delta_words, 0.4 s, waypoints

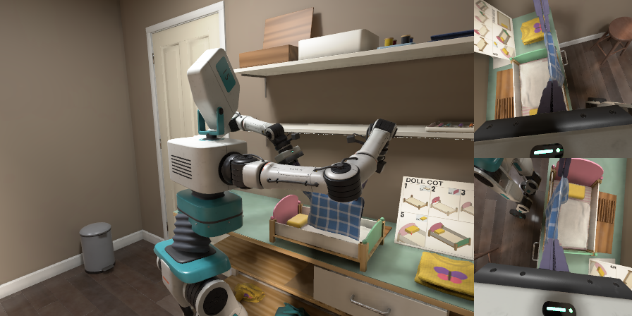R 413 335 991, -19 94 30, 67 -10 74, 3. L 271 332 1119, 45 84 -29, -67 10 -74, 2. Base. Camera 610, -1 18 98, 100 4 0

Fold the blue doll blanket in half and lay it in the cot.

R right 8 away 38 ccw 3 open 3 L up 1 away 29 ccw 4 close 2 B496500468
